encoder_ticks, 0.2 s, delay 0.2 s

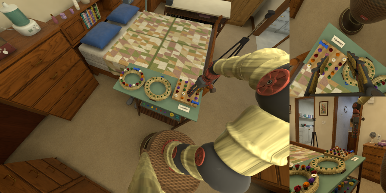R joints 9 2 23 109 1 47 -41, 491 -70 1051, -1 1 -100, -52 86 1, 67. Torso joints 246. Base. Camera 37 207 1717, 43 12 -89, 26 -97 0
2151,2066,2313,3286,2055,2579,1586,67,246,0,0,2048

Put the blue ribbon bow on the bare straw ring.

2197,2110,2335,3265,2052,2531,1334,50,246,0,0,2048
